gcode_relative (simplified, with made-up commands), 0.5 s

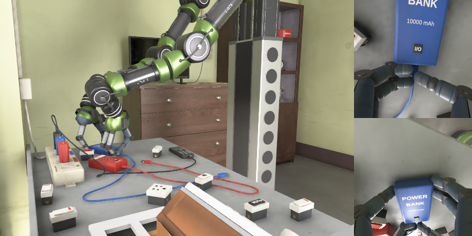R 631 27 738, -17 19 -97, -88 -48 6, 55, tips 0 -35 144, 12 37 146, -12 37 146. L 574 135 732, -1 -11 -99, -88 -47 6, 0, tips 0 10 128, 12 -9 131, -12 -5 130. Base. Camera 782 1070 1003, -42 -90 -16, -91 42 0

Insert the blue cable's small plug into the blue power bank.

T1 G91 G1 X-0.2 Y-1.2 Z1.9 A0.0 B0.0 C0.0 S61.3
T1 M100 (thumb) 0.0 -41.7 14.1
T1 M100 (index) 0.0 37.3 9.6
T1 M100 (middle) 0.0 36.7 9.1
T2 G91 G1 X0.1 Y0.3 Z1.3 A0.0 B0.0 C0.0 S6.8
T2 M100 (thumb) 0.0 29.0 23.2
T2 M100 (index) 0.0 -25.8 16.0
T2 M100 (middle) 0.0 -24.7 16.3
